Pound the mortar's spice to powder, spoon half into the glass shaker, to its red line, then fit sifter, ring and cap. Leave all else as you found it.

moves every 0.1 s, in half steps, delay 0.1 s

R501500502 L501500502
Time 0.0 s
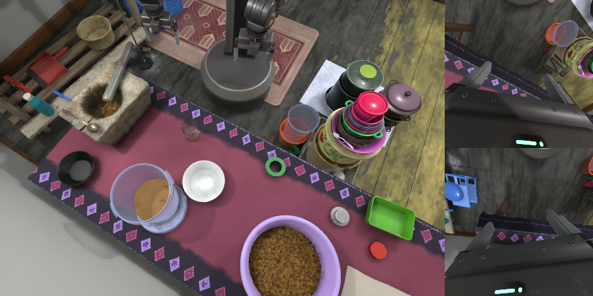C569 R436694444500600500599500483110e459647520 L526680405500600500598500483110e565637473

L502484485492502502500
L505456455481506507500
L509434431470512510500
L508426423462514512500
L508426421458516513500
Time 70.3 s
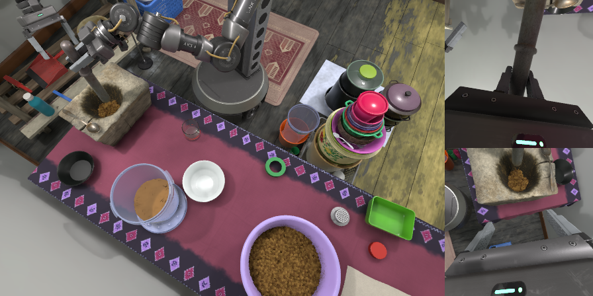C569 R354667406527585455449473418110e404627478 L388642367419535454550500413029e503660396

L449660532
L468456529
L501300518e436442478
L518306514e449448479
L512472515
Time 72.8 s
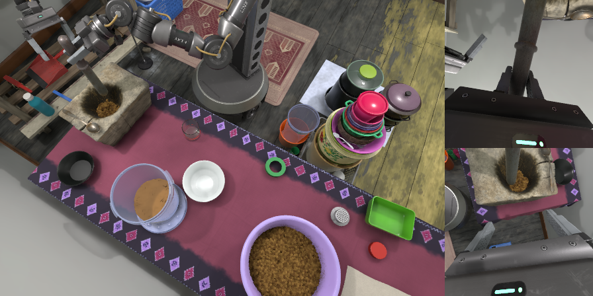C569 R354667405527585455449473418110e404627477 L378642382419535454550500413029e494657400

L508694428e553542504
L506562436e517508495
L493326481e452448482
L493296519e441444487
L503442520
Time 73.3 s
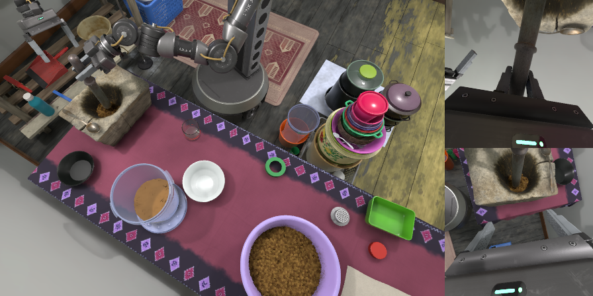C569 R354668403527585456449474418110e404627477 L378652373419536454550500413029e498658398

L508646492
L503700466
L477536477
L442328509e412422495
L434302540e401412500
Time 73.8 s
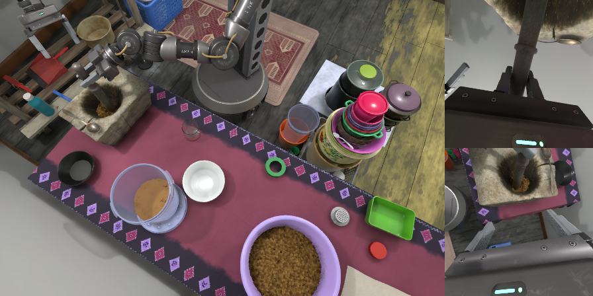C569 R356666405527585455449473418110e404627478 L377666371419535453550499413029e499661400

L469436537e451462511
L531638508e540548512
L571690473e580574504
L559532464e545522482
L515328479e474450472
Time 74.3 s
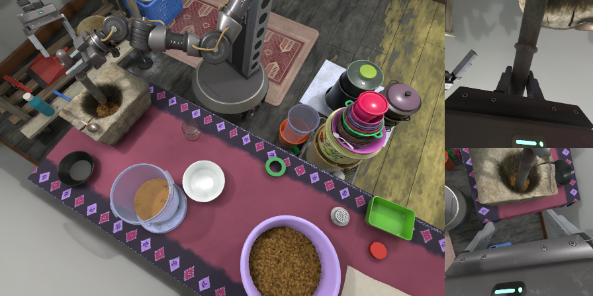C569 R355666406527585454449472418110e404627478 L374664375419535453550499413029e496659400

L490308503e449438480
L503442510
L522646498
L532698473
L506544459e503498495
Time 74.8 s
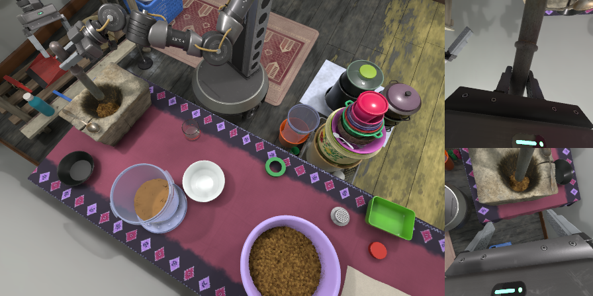C569 R355666407527585454449472419110e404627478 L375649372418534454549501413029e496656397

L466320457e432416471
L450308470e415404477
L469440492e454456500
L520644520e531552523
L557694534e568588529
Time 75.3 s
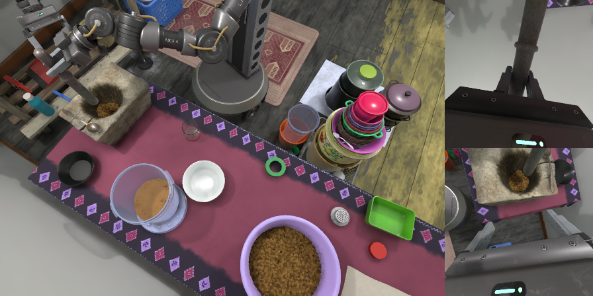C569 R355666406527585455449473418110e404627478 L369642364418535454549500413029e489648395

L555534527e540536502
L525318508e478456473
L510304497e460440474
L512450507e492486494
L521652515e546552519
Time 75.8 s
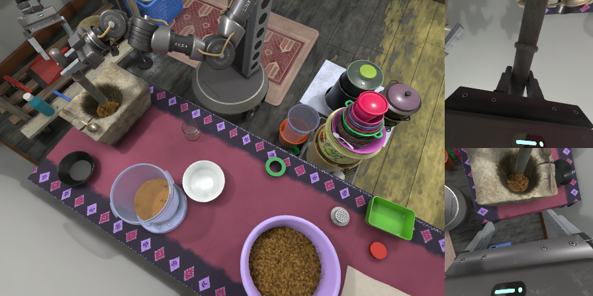C569 R355666405527585455449473418110e404627478 L377641367419535454550500413029e495653395

L533708508e563570525
L534536481e527512491
L523314448e474438455
L520304437e463428454
L513442465e488474485
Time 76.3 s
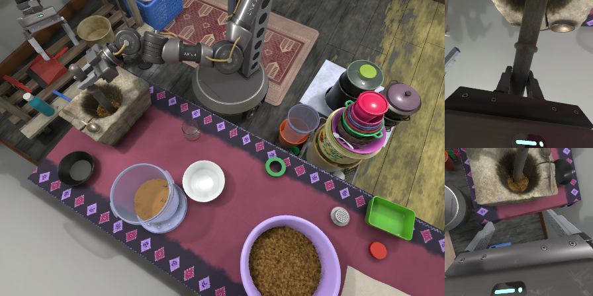C569 R355667405527585455449473418110e404627478 L382652363419535454550501413029e502657393

L497644521e522544529
L489690561e520564551
L498524561e494518522
L511316526e458454482
L519300503
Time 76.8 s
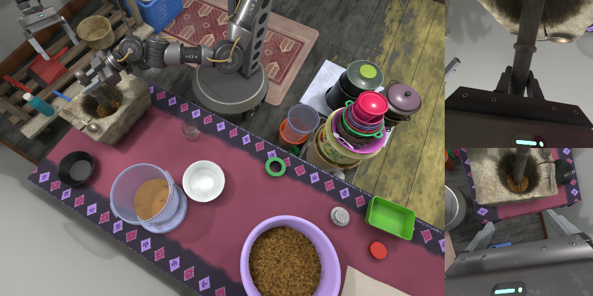C569 R355667405527585455449473418110e404627478 L381665367418535454549502413029e503662397

L517444510
L500652525
L492704531
L493526527
L495308514e443444482
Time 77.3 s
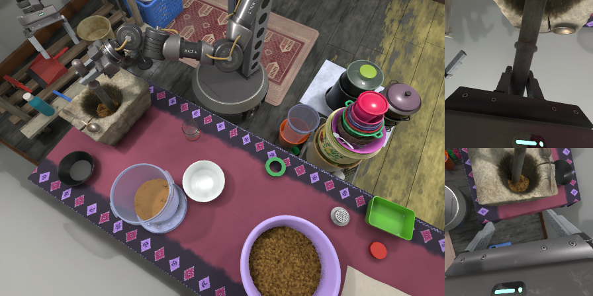C569 R355667405527585455449473418110e404627478 L382666370419535454549500413029e504662398

L502294508
L506400509
hold
hold
L556494483
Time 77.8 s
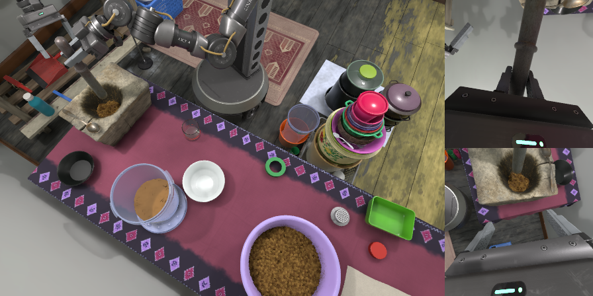C569 R355666406527585455449473418110e404627478 L381640372419535454550500413029e497655396

L598510478
L569586486
L489666507
L445676519
L460496519e459484509
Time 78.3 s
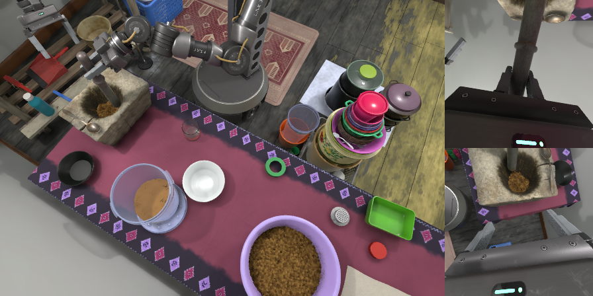C569 R356666405526585455449472418110e404627478 L390656368418534454549501413029e508663396

L493312519e435444480
L516296512e444446478
L516426514
L488628516
L469724515
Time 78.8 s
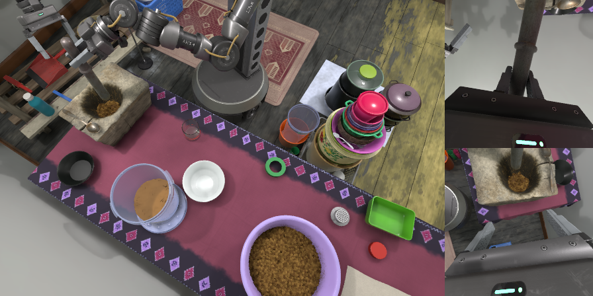C569 R356666406527585455449472418110e404627478 L385641372419535454550500413029e500658396

L494600524
L529366540
L552294554e474468482
L553360550
L522522521
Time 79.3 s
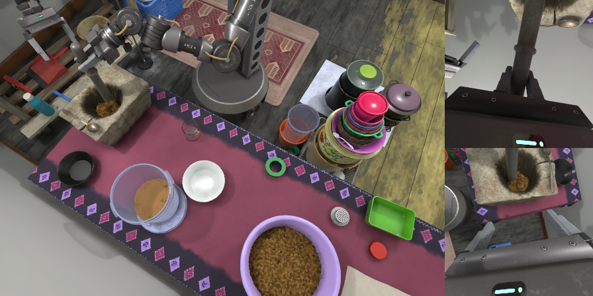C569 R355667405527585455449473418110e404627478 L386646378419535454550500413029e501661398

L477658475
L457696447
L466536468e476490504
L485310500e435442482
L502286522e438444486
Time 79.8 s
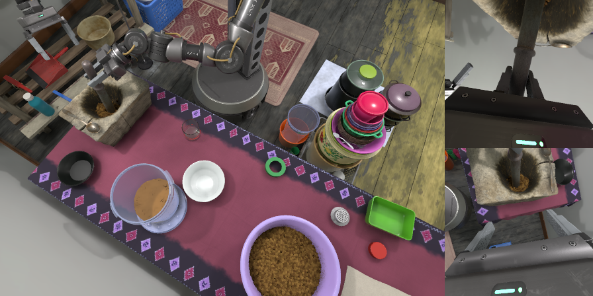C569 R354668404527585455449473418110e404627478 L382667373419535453550499413029e504663399

L506416521
L492618500
L475718478
L476598496
L480358543e440454500
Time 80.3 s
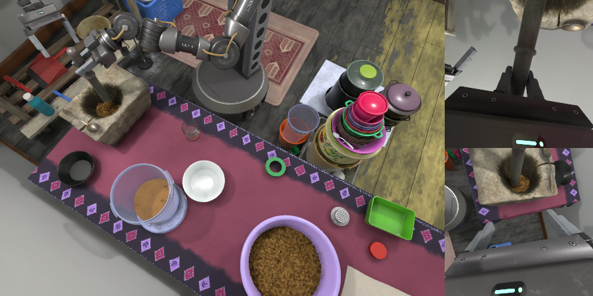C569 R355666406527585455449472418110e404627478 L379663374419535454550501413029e501661399

L484290579e429440496
L492378572e451462503
L510586514e519522507
L522700442e560552507
L523606425e541522489
